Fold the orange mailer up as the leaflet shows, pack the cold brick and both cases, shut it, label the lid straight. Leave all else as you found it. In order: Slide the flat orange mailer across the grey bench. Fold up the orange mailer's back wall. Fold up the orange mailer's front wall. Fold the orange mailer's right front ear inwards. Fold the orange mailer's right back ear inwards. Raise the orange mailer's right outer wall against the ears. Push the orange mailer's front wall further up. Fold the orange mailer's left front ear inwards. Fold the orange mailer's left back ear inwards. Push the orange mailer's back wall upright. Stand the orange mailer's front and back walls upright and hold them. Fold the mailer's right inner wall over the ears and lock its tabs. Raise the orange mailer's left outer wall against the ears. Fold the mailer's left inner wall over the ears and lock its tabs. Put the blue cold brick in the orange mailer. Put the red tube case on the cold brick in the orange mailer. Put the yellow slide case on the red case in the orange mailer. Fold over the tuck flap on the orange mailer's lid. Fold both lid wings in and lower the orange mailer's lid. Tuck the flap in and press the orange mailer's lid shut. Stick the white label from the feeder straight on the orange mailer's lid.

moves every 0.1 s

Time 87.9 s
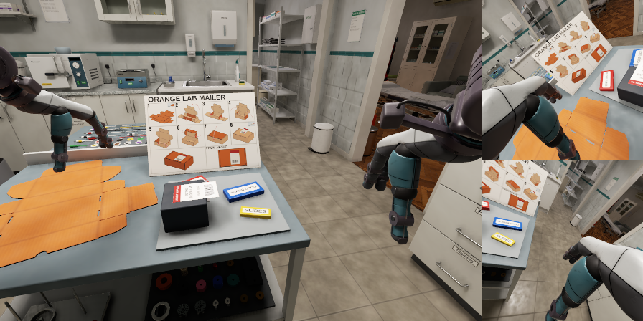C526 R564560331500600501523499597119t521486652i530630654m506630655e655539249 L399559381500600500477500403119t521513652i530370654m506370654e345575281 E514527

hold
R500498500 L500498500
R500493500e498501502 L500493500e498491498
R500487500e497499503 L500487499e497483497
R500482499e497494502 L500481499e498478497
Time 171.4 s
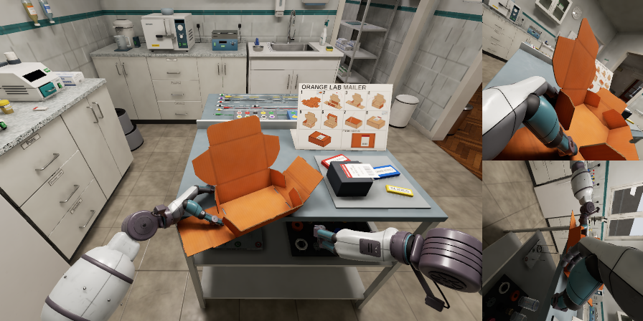C538 R570637342507567574400502507069t522514653i530603655m506602655e670566227 L482646374591541503501506400105t521503654i530378656m506377655e391645241 E500538

Lt500511498i500496499m500496500
Lt500510498i500490497m500491499
Li500490497
R500499500
R499498499 L500500499
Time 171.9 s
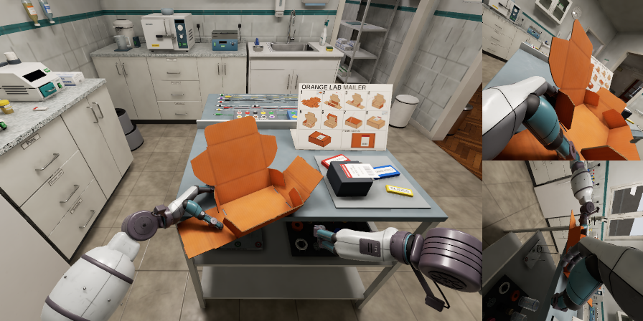C538 R569637342507567574400502507069t522514653i530603655m506602655e670566227 L482646374591541503501506400119t521514651i530370653m506369654e391645241 E500538

hold
hold
hold
R489488501493502508500t500503500i500497500m500497500 L490497496t500504498i500497498m500497499
R478475501486503517500t500506500i500494500m500493500 L479493492t500507496i500493496m500493497
R471468501483504520500t500509500i500491500m500490500 L471491489t500510494i500492495m500490494
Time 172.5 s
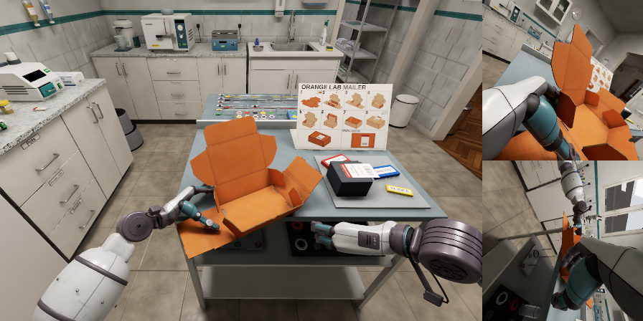C538 R564632341500574567401492510063t522516653i530600655m506599655e670566229 L478645372591541503501507400119t521518650i530369653m506366652e387644239 E500538

R471471502483505519500t500510500i500490500m500489500 L470492488t500511493i500487492m500490493
R471477503484508518500t500510500i500489500m500494500 L469492489t500511493i500492493m500489492
R472482505485510517500t500509500i500495500m500494500 L468492492499501501500t498511494i500488491m500489492
R471488506486513515500t500503500i500495500m500496500 L469494502499503502500t500510492i500487489m500489491
R471492508487516512500t499499500i500499500m500499500 L470496513499505504500t501511490i500486488m500490490
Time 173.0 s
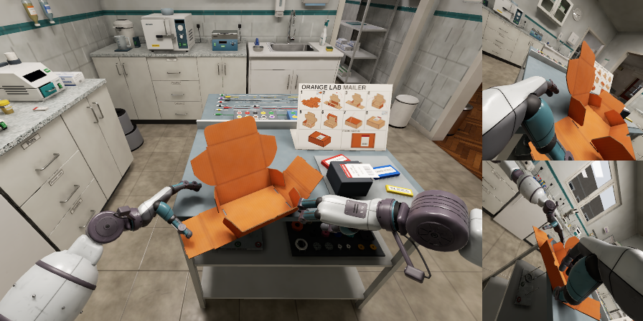C538 R549621342483588545411467531037t522529653i530587655m506587655e666577237 L461641369591542502499506400119t521535639i530351640m506348640e377638234 E500538

R470498510488520509500t500503499i500495499m500498499 L473500526499507506500t501509491i500489490m500491492
R471502512489522507500t500501500i500499500 L475502536499509507500
R471504513490524507500t500502500i500499500 L477503541499510508500
R471504513490524506500t500506499i500497500m500498500 L477503543499509508500t500501499
R471505513490524505500t500501500i500501500m500500501 L477503543499509509500
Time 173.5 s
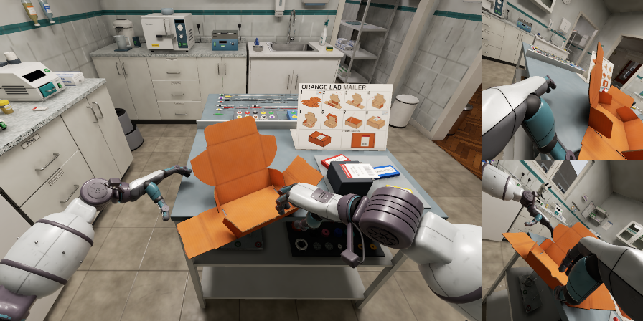C538 R533622347484594531437466570032t522532653i530584654m506585654e648608247 L448642386584552487483503402119t521544630i530340630m506339632e376630256 E500538

R473504512490523504500i500501500 L479503539499508509500
R482502507494515503500 L487501525499505506500
R493501502 L495500509
hold
hold
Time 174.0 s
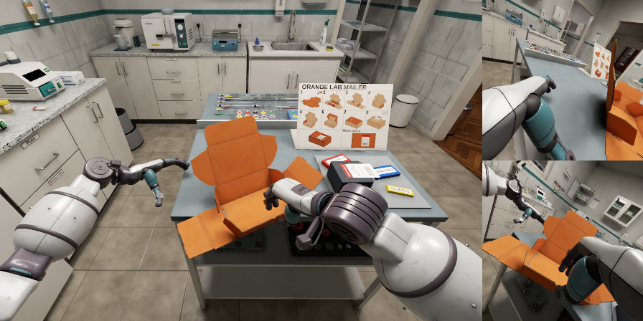C538 R526623351486596526455471585033t522531653i530585654m506585655e634622254 L442643396578558479475500403119t521544630i530340630m506339632e378624271 E500538

hold
hold
L499502502
R500501501
hold
